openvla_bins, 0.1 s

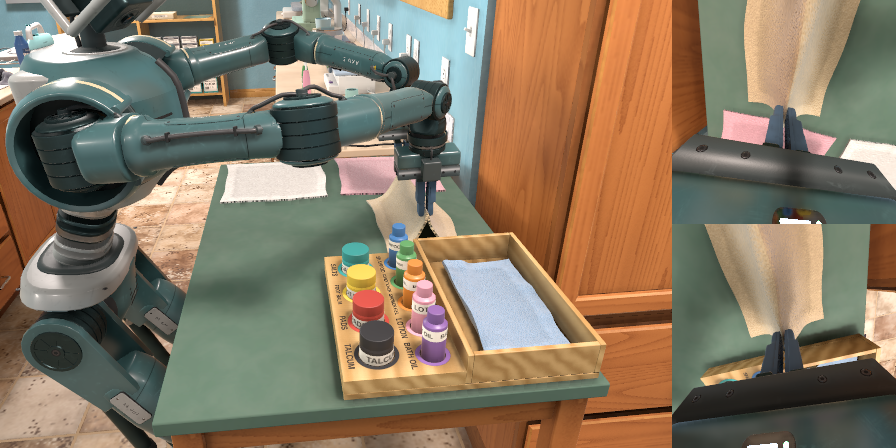R 168 -29 1018, 5 86 50, 100 -8 4, 5. L 149 -123 1204, 7 92 40, -99 10 -5, 5. Base. Camera 522, -2 -89 -45

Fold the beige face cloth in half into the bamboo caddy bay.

128 120 124 128 129 126 11 128 121 124 129 129 126 11 128 128 128
